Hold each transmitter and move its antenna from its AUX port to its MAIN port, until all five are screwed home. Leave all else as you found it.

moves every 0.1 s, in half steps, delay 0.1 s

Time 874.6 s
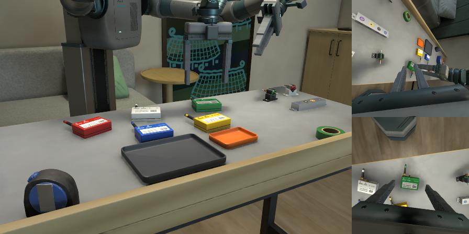C519 R521554479500600501598500520106e436483468 L563532502457565437464424445027e544505614

done
